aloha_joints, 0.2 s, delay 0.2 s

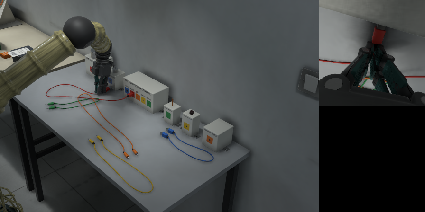R joints 123 12 44 90 -45 -64 47, 759 10 21, -14 -2 -99, 6 -100 1, 6. Torso joints 479. Base. Camera -80 -1534 1005, 53 67 -53, 79 -61 2
[2.140, 0.212, 0.775, 1.572, -0.792, -1.122, 0.816, 0.05, 0.479, 0.000, 0.000, 0.000]

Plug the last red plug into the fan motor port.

[2.181, 0.213, 0.804, 1.560, -0.760, -1.181, 0.813, 0.06, 0.479, 0.000, 0.000, 0.000]
